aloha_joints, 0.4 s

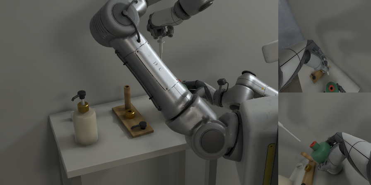R joints 53 10 -49 106 -163 50 -66, 512 295 78, -5 96 -26, 100 5 0, 71, tips 11 7 134, 26 93 135, 7 94 135, -11 95 131. L joints -25 140 53 105 -88 99 -45, 518 352 311, 44 3 -90, -2 -100 -4, 0, tips 18 -42 122, 19 -60 124, 7 -48 67, -11 -46 60. Torso joints 580. Camera -927 378 952, 86 3 -51, 2 -100 -3
[-0.440, 2.441, 0.924, 1.826, -1.533, 1.724, -0.789, 0.00, 0.018, -0.042, 0.122, 0.019, -0.060, 0.124, 0.007, -0.048, 0.067, -0.011, -0.046, 0.060, 0.926, 0.173, -0.847, 1.845, -2.839, 0.870, -1.149, 0.68, 0.011, 0.007, 0.134, 0.026, 0.093, 0.135, 0.007, 0.094, 0.135, -0.011, 0.095, 0.131, 0.580]

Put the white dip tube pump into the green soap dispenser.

[-0.475, 2.505, 0.996, 1.875, -1.482, 1.685, -0.742, 0.00, 0.018, -0.048, 0.119, 0.020, -0.053, 0.120, 0.007, -0.048, 0.067, -0.011, -0.045, 0.061, 0.928, 0.172, -0.846, 1.846, -2.840, 0.872, -1.150, 0.54, 0.011, 0.037, 0.131, 0.024, 0.076, 0.134, 0.006, 0.085, 0.134, -0.010, 0.090, 0.131, 0.579]
